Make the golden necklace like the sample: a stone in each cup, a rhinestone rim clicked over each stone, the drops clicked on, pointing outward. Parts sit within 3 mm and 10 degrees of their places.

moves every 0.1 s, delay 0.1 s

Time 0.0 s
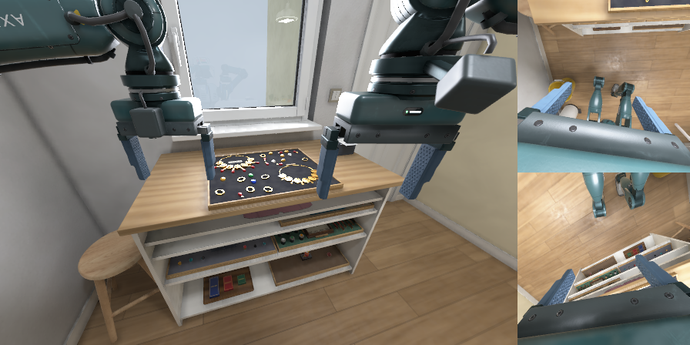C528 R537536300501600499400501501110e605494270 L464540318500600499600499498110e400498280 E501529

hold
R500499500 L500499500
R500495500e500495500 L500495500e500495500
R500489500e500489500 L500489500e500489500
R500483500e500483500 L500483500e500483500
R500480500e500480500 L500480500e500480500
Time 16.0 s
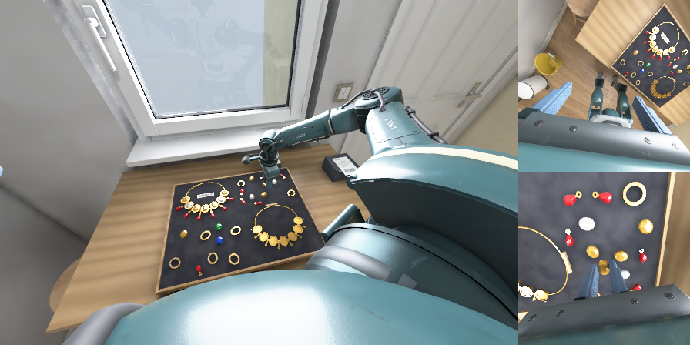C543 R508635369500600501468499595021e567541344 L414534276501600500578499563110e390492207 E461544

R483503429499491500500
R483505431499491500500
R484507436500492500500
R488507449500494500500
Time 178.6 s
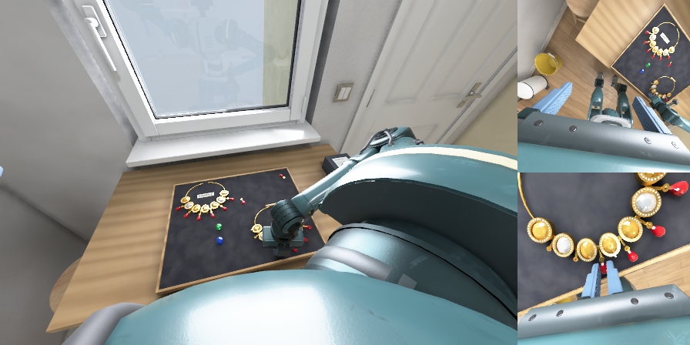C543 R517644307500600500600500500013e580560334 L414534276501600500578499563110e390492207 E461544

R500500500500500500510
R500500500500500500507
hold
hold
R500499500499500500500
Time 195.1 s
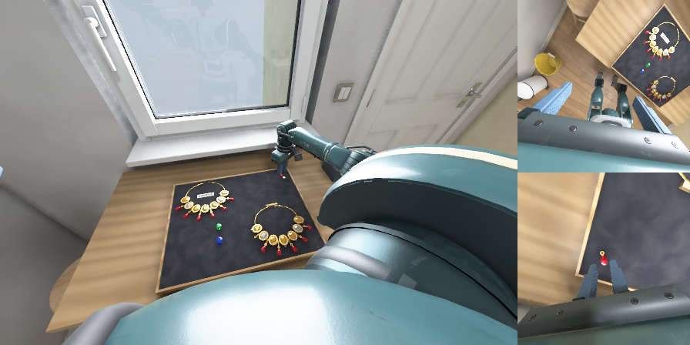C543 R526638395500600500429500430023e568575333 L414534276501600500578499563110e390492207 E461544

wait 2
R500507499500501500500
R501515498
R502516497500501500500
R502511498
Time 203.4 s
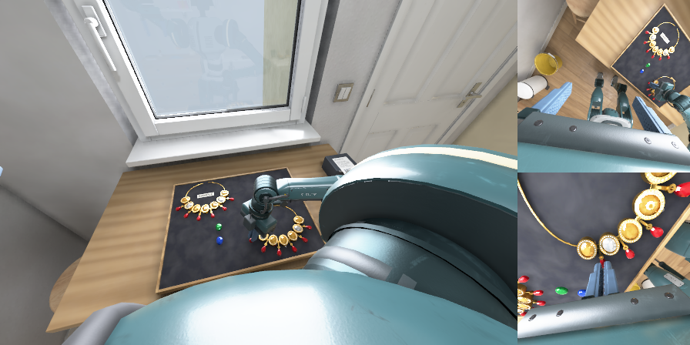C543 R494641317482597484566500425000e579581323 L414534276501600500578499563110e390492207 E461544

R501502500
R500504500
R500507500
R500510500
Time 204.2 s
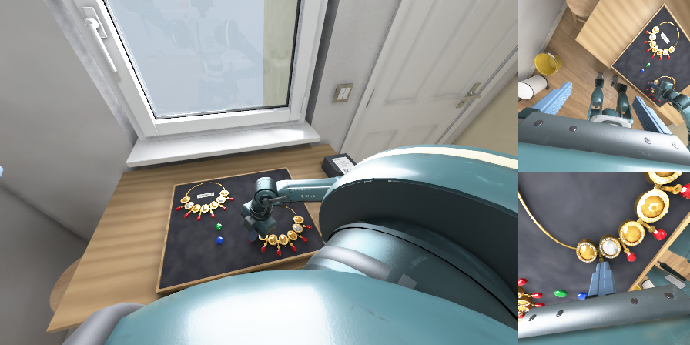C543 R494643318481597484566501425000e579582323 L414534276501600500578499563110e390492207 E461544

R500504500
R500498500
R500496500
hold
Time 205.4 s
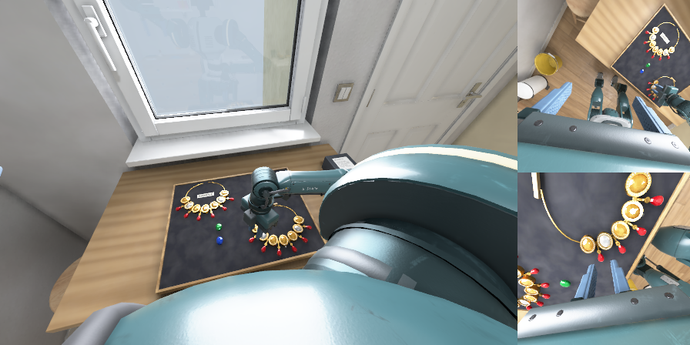C543 R498629317490599491566500425031e579579325 L414534276501600500578499563110e390492207 E461544

R523464497506500493535e504481509
R521472497505500494500e505483507
R514482498503500496500
R507491498
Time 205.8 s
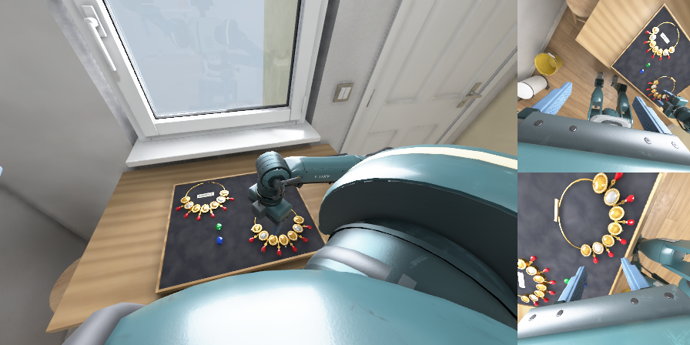C543 R507615316499600500566500425067e580571329 L414534276501600500578499563110e390492207 E461544

R503497499500500499500
hold
hold
hold
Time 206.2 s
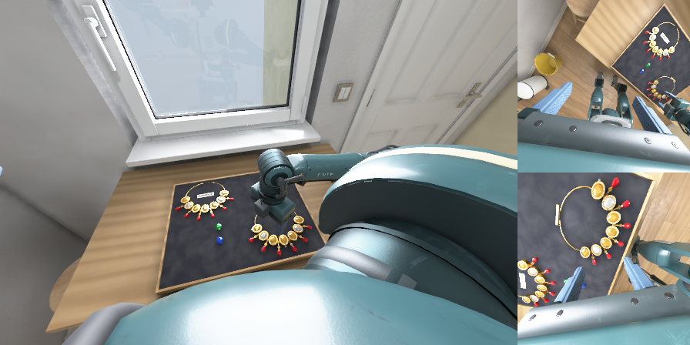C543 R508613316500600500566500425071e581570329 L414534276501600500578499563110e390492207 E461544

hold
hold
hold
hold
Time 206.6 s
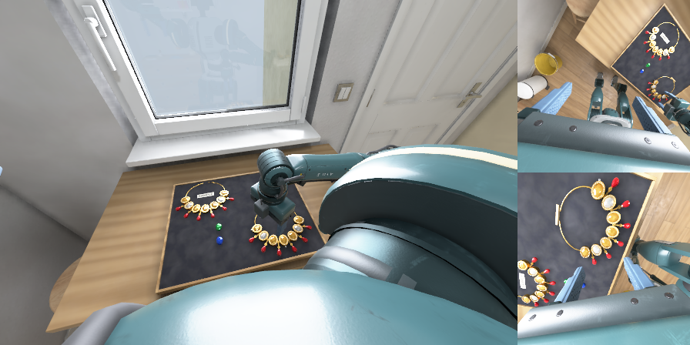C543 R508613315500600500566500425071e581570329 L414534276501600500578499563110e390492207 E461544

hold
hold
hold
hold
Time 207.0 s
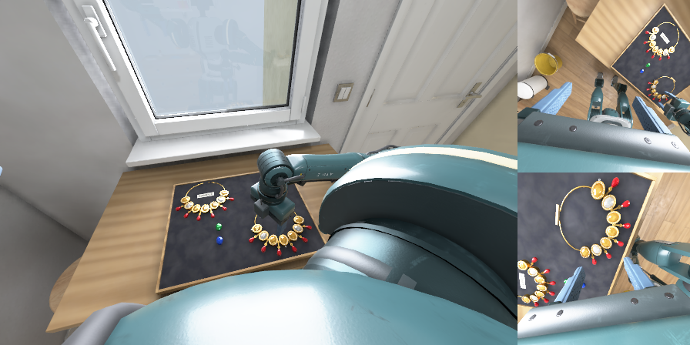C543 R508613316500600500566500425071e581570329 L414534276501600500578499563110e390492207 E461544

done
